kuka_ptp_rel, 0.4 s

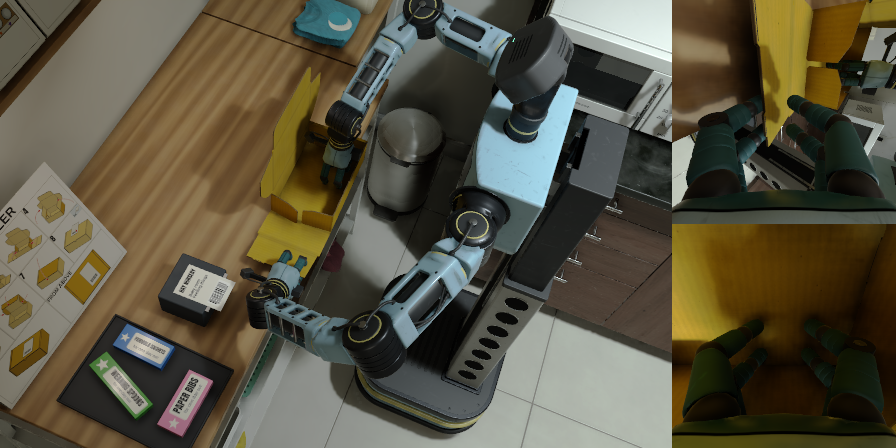R joints 92 19 -117 98 -91 64 -13, 421 -39 18, 0 0 -100, 3 -100 0, 41, tips 18 -29 131, 19 29 131, -19 28 131, -19 -28 131. L joints 85 76 -121 94 -25 54 -113, 405 260 46, 3 -82 -57, 1 -57 82, 18, tips 19 11 131, 19 -24 131, -19 -23 131, -19 10 132. Torso joints 737. Base. Camera 132 992 1520, 13 -51 -85, -92 -38 8

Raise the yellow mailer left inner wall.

R: GRIP(40.8)
L: PTP_REL {A1 3.25, A2 0.47, A3 -0.61, A4 2.60, A5 -5.82, A6 -0.89, A7 6.28}
L: GRIP(5.0)
L: SET_thumb({thumb_x 0.0, thumb_y -5.1, thumb_z -2.9})
L: SET_index({index_x 0.0, index_y 10.1, index_z -2.7})
L: SET_middle({middle_x 0.0, middle_y 7.7, middle_z -2.2})
L: SET_ring({ring_x 0.0, ring_y -8.7, ring_z -4.9})
